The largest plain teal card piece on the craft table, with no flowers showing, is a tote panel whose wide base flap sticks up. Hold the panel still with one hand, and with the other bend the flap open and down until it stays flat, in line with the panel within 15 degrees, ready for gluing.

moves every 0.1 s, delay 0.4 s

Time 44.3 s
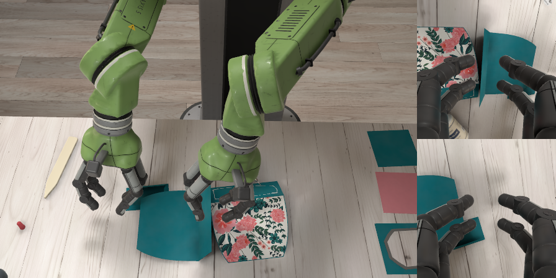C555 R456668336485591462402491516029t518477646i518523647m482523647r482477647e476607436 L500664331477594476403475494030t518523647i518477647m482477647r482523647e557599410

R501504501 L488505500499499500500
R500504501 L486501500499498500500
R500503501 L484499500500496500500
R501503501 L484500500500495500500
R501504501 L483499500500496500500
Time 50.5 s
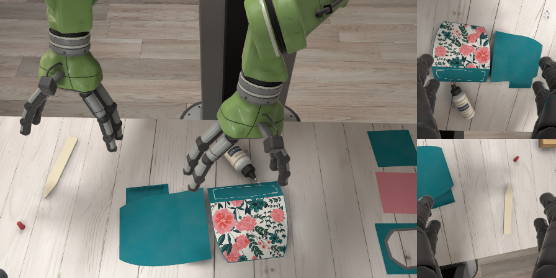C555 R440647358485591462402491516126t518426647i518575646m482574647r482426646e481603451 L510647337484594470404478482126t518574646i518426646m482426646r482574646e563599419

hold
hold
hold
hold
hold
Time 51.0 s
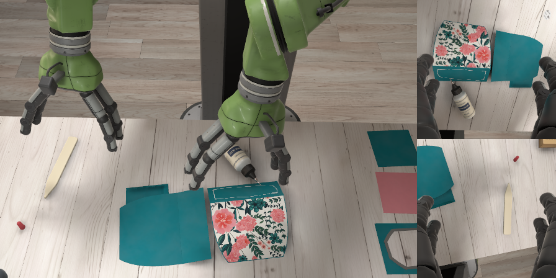C555 R440647358485591462402491516126t518426647i518575646m482574647r482426646e481603451 L510647337484594470404478482126t518574646i518426646m482426646r482574646e563599420

hold
hold
hold
hold
hold
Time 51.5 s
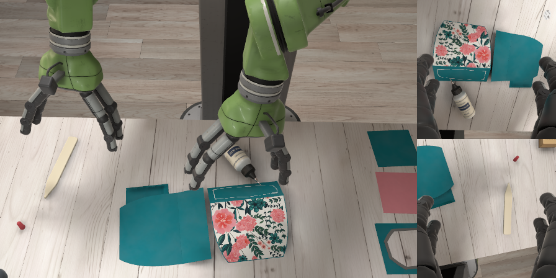C555 R440647358485591462402491516126t518426647i518575646m482574647r482426646e481603451 L510647337484594469404478482126t518574646i518426646m482426646r482574646e563599420

hold
hold
hold
hold
hold
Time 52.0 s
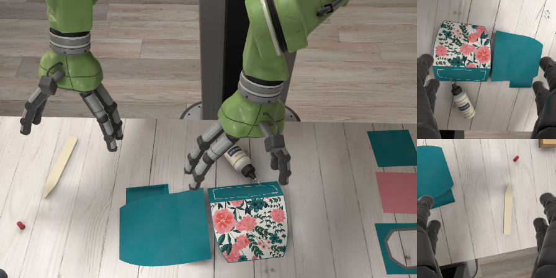C555 R440647358485591462402491516126t518426647i518575646m482574647r482426646e481603451 L510647337484594469404478482126t518574646i518426646m482426646r482574646e563599420

done
